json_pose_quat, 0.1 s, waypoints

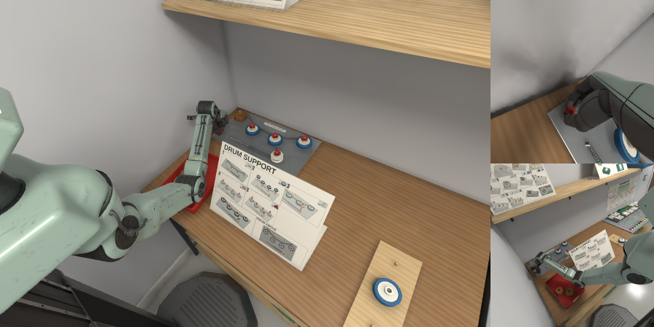R 721 366 27, 0 0 -100, 87 49 0, 16, tips 19 39 149, 31 72 150, 8 75 150, -14 50 71. Base. Camera 123 -403 855, 45 47 -76, 62 -77 -10
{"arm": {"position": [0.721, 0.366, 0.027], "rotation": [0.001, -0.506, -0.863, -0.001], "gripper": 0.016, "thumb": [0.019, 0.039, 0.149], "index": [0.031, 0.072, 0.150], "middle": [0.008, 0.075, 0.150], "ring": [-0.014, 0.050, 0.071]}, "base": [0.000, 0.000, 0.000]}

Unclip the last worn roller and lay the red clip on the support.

{"arm": {"gripper": 0.012, "thumb": [0.019, 0.040, 0.149], "index": [0.031, 0.071, 0.150], "middle": [0.008, 0.074, 0.150]}, "base": [-0.001, 0.000, 0.001]}
